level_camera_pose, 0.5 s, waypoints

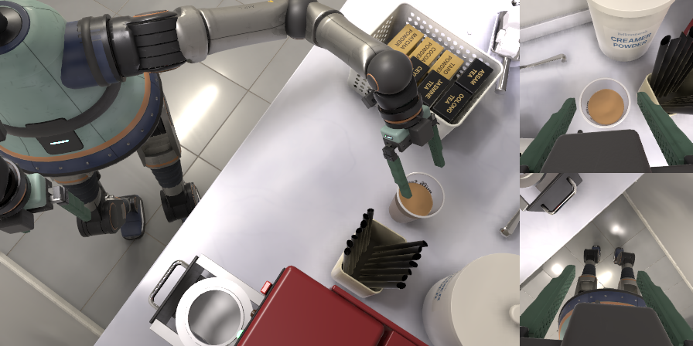R -308 663 160, 0 100 0, -98 0 -20, 80. L 300 784 273, 43 76 -48, -75 0 -66, 80. Camera 1887, 0 94 33, 100 0 0
R423666290500600500402500480080 L575696318543576452425500434080

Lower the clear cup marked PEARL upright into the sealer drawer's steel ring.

L577704317543576451425500434044
